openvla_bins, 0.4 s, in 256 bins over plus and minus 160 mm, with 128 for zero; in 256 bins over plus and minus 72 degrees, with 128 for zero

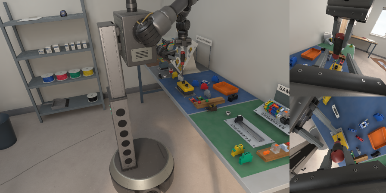R 273 -296 1397, 8 88 47, 99 -10 2, 32. L 246 -291 1447, 57 40 -71, -82 33 -47, 54. Base. Camera 698, -8 -87 -48

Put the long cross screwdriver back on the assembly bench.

128 128 128 125 90 108 1 147 141 105 128 128 128 32 128 128 128
